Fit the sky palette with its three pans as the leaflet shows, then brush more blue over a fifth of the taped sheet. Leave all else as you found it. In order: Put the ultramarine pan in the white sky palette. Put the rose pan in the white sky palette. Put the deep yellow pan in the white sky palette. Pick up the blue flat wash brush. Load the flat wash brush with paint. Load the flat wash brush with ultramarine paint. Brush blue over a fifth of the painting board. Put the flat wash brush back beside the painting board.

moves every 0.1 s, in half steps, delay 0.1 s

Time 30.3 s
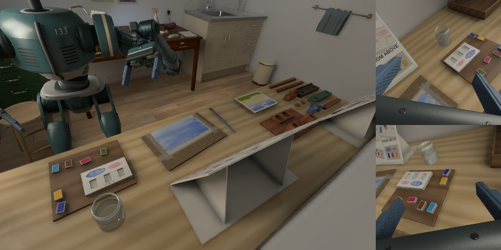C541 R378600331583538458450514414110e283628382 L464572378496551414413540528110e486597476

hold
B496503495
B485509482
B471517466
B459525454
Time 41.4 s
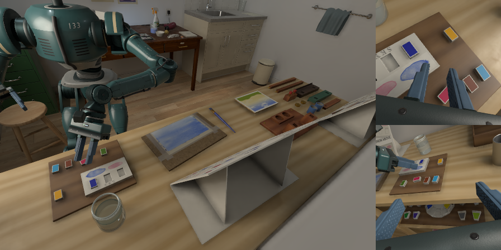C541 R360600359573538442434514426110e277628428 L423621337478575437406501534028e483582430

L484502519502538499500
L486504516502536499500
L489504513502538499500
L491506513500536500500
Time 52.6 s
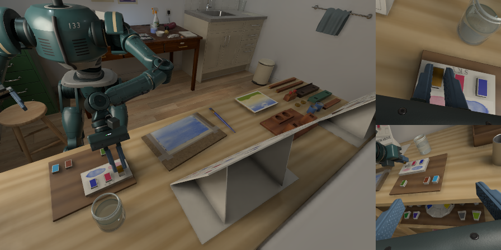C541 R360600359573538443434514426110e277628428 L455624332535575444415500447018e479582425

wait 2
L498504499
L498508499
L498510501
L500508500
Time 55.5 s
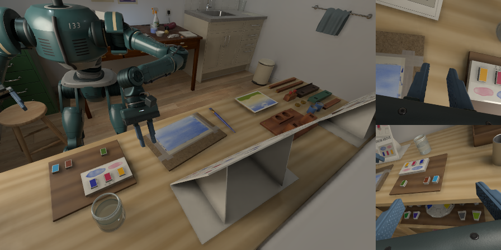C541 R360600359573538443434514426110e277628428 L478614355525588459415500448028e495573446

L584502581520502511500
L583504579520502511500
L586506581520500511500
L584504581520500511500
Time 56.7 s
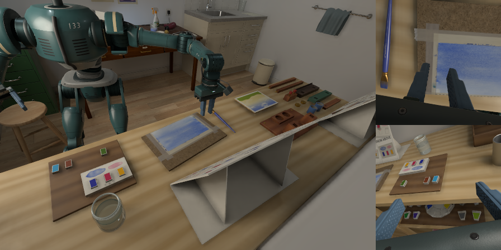C541 R360600359573538442434514426110e277628428 L531617406500600498413499451028e502567476

L578526577519500509500
L570534568519500509500
L550540549519502507500e498504468
L528540526514502507500
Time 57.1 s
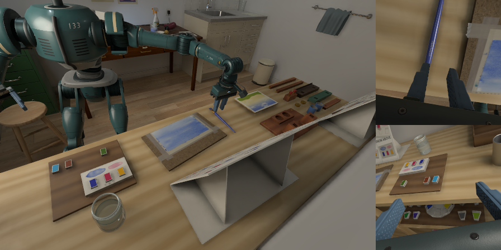C541 R360600359573538442434514426110e277628428 L545623420493599512413499451028e502568472

L511524510
L503510503
hold
hold
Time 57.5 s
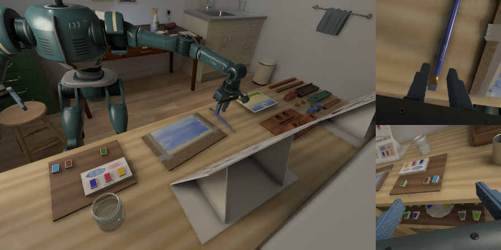C541 R360600359573538442434514426110e277628428 L547627421491599515412500452028e501569469

hold
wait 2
L501500498
hold
hold
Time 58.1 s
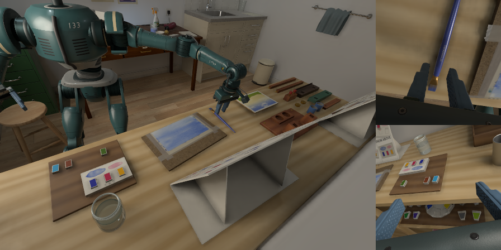C541 R360600359573538442434514426110e277628428 L547627421492599515412500452028e501569469

hold
L498520501
L498538501
L498538501
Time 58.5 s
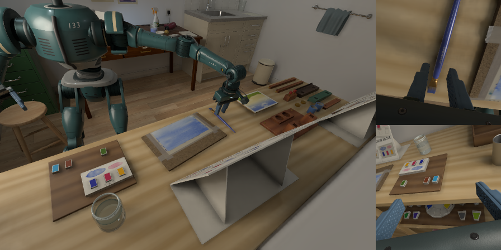C541 R360600359573538442434514426110e277628428 L547630421492599515412500452028e501570469

L500526500
hold
L500504500
hold
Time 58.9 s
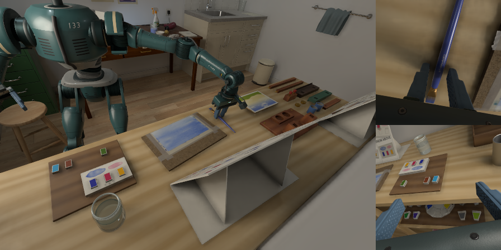C541 R360600359573538442434514426110e277628428 L547634421492599515412500452028e501571469

L500500500502500499472
hold
hold
hold
hold
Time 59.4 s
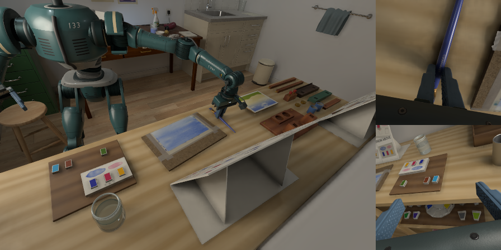C541 R360600359573538442434514426110e277628428 L547634421492598516412500452011e501571468

hold
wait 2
L500480500
L499458496498500501500
L489436482493500498500
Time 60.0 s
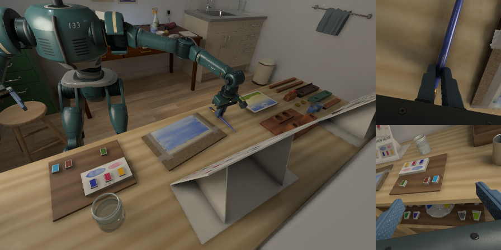C541 R360600359573538442434514426110e277628428 L547630421492599515412500452011e501570469

L478424462488502493500
L463426437483502490500
L451438418479502489500
L446452407476502488500
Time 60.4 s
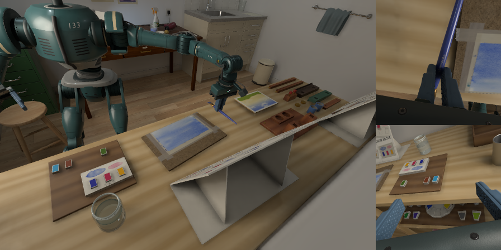C541 R360600359573538442434514426110e277628428 L539615409499600503412500453011e502566471

L444460405476504488500
L441466404476504488500
L442470406477502490500
L442474408475502490500
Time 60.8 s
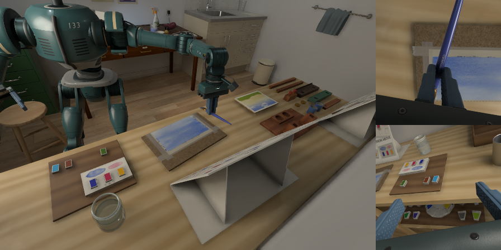C541 R360600359573538442434514426110e277628428 L527607389508599486411501454011e501566467

L440474406474504488500
L438476407476504488500
L438476407476504488500
L441476410474502488500
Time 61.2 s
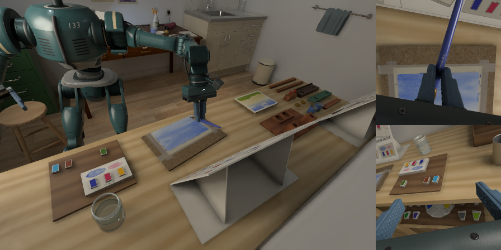C541 R360600359573538442434514426110e277628428 L514602369515594469410500457011e500567460

L442476412475502490500e489498459
L439478411477504490500
L439478411476504488500
L437478411474504488500
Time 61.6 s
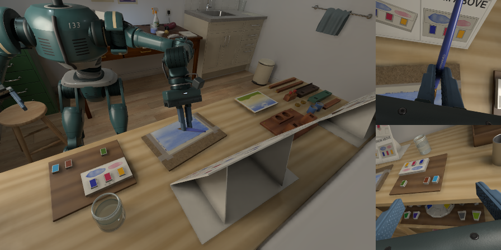C541 R360600359573538442434514426110e277628428 L502598351522585453409500459011e497567450

L438478413474502488500
L438480413475502490500
L440480414475504490500
L438482415474504488500
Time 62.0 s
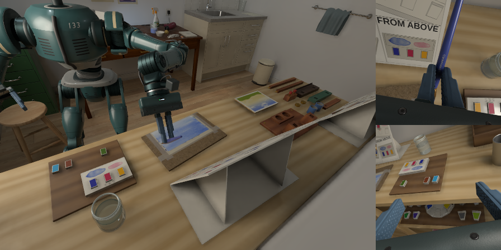C541 R360600359573538442434514426110e277628428 L489593332527573437408500461011e491569438

L438482415474502488500
L439484417477502490500
L439484419477504490500
L439486417475504490500
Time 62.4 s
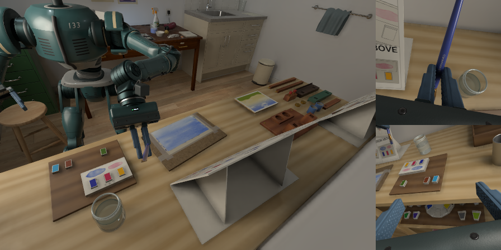C541 R360600359572538442434514426110e277628428 L475589314530559425407500463011e482571426

L439488419475502490500
L440492421475502490500
L444496428475502490500e443508455
L457504445477502492500
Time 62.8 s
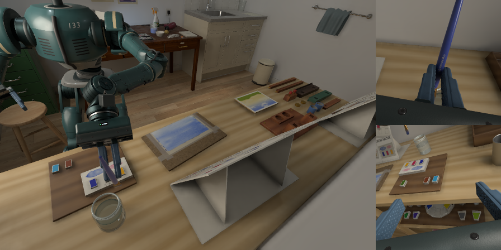C541 R360600359572538442434514426110e277628428 L463587298532542415407500464011e470573415

L467506463481502493500
L485508481491502496500
hold
hold
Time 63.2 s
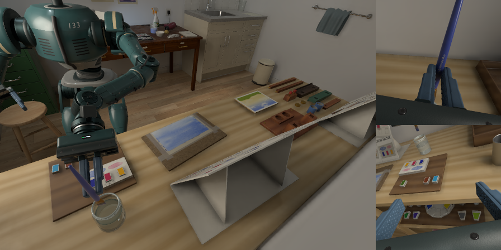C541 R360600359573538442434514426110e277628428 L458588293532534412406500466011e465575412

L501500502500500500500
hold
L500504500
L499524504
L496550507e506510507
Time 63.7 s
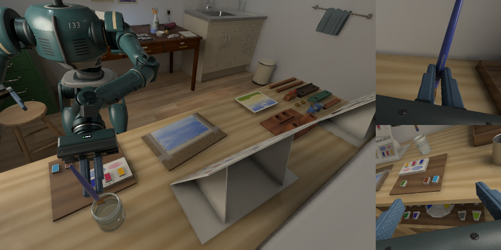C541 R360600359573538442434514426110e277628428 L458588293532534412406500466011e466575413

L495570512e509494504
L493576512e506472498
L495574514500500500500e500466494
L497560511e493466489
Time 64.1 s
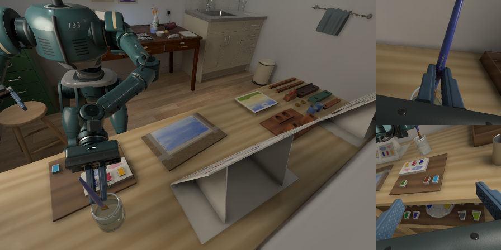C541 R360600359573538442434514426110e277628428 L457603295533533411406500466011e467572413

L500534506e494480493
hold
L500502500
L498500501
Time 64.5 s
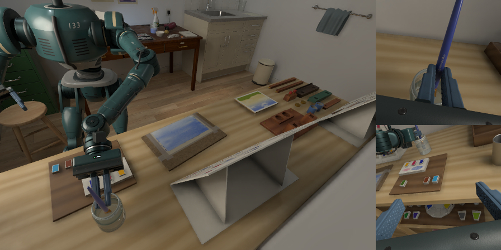C541 R360600359573538442434514426110e277628428 L457609296532533412406500466011e466569412

L500496500
L501474496
L504448491
L505424486
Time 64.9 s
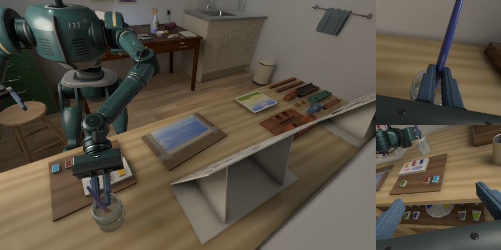C541 R360600359573538442434514426110e277628428 L457606296532533412406500466011e466567412

L501418489
L483444513509496504500e500454500
L461484539519492507500e500462500
L446524556525488510500e496476499
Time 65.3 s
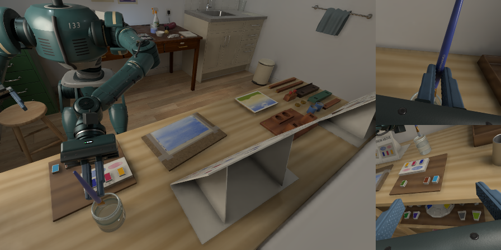C541 R360600359573538442434514426110e277628428 L455593297534538414407500464011e466558412

L447552558530484513500e488498493
L454566552533482516500e480506489
L462568543533484516500
L478560527529486515500
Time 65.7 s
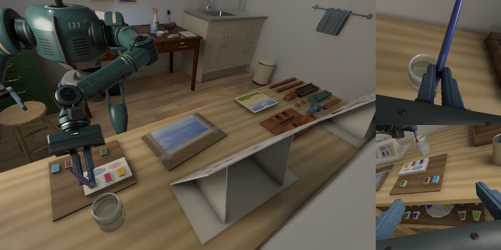C541 R360600359573538442434514426110e277628428 L445603308538558428411500454011e463559410

L490550511522488513500
L499528502512494507500
L499510502503498503500
hold
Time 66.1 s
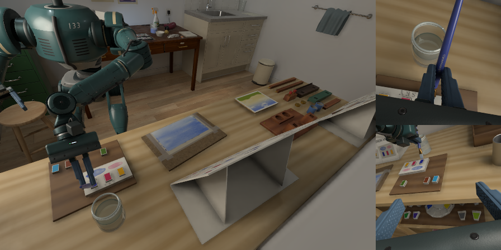C541 R360600359573538442434514426110e277628428 L443611310537570439415500448011e460561408

L500500500500500500500
hold
hold
L506512500500498500500
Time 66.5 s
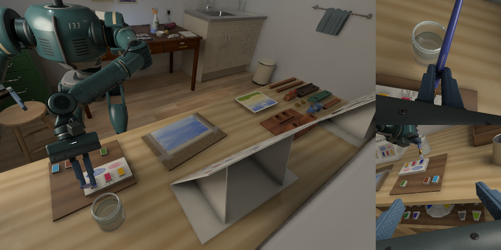C541 R360600359573538442434514426110e277628428 L443612310537570439415500448011e460561408

L507522502
L496520518
L483510531
L482508527
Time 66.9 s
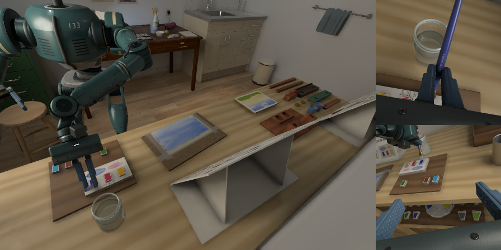C541 R360600359573538442434514426110e277628428 L443614312538569439415500447011e462562409

L491508513
hold
hold
L497496503495500497500
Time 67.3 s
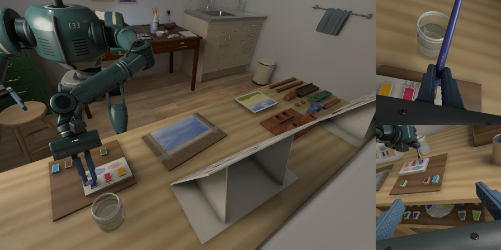C541 R360600359573538442434514426110e277628428 L442614315538569439415500447011e462562409

L498488501492500494500
L510488483493500496500
L522496465
L518508473
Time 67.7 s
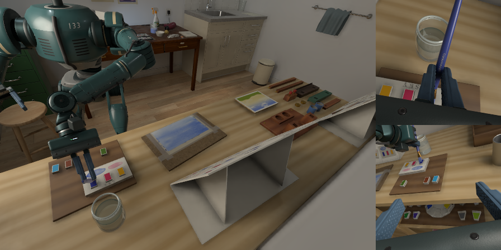C541 R360600359573538442434514426110e277628428 L443612313540566436415500447011e461562409

L504512493
L489508520
L478504535
L481500530
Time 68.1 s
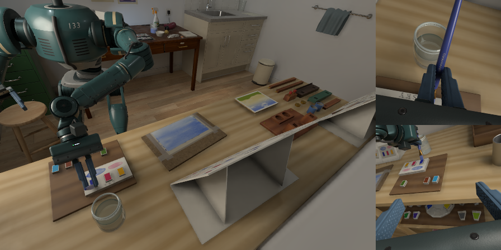C541 R360600359573538442434514426110e277628428 L443613312540565435415500447011e462562410

L492494510
L510492483
L522496465
L518508473
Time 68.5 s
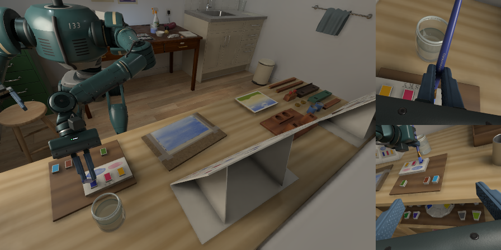C541 R360600359573538442434514426110e277628428 L443612312540566436415500447011e461562409

L505512495e495500497
L489508520
L478504535
L481500528
